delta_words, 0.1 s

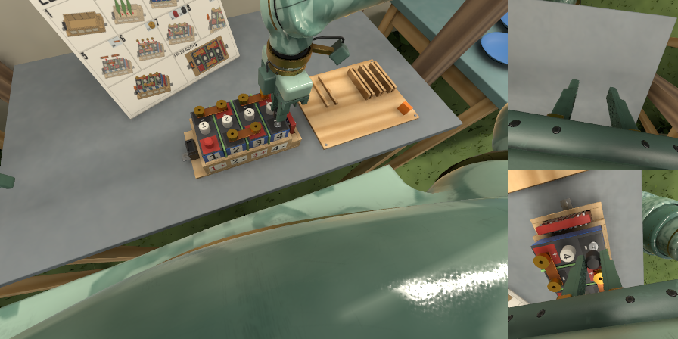R 54 358 287, 0 100 0, 34 0 -94, 21. L -452 323 106, 0 100 0, -98 0 -21, 42. Base. Head -20 68. Camera 497, 0 92 38, 100 0 0

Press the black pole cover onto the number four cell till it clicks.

R right 0 tipaway 0 close 21 L right 0 B500500500 E501500
